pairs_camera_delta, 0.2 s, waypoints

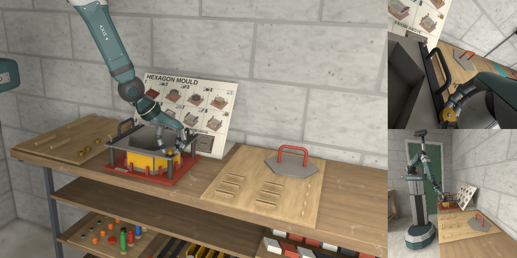R -74 65 1064, -1 94 35, 96 -8 26, 18, tips 14 28 124, 22 61 125, 4 62 125. Base. Camera 553, 3 -94 -35

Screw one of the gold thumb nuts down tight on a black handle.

position x=+1 y=+1 z=-2 rotation rx=+6.0 ry=+8.5 rz=+4.9 grip=-15 thumb thumb_x=+7 thumb_y=+37 thumb_z=-16 index index_x=-3 index_y=-22 index_z=-10 middle middle_x=+1 middle_y=-13 middle_z=-6 | base forward=+0 left=+0 turn_left=+0.1
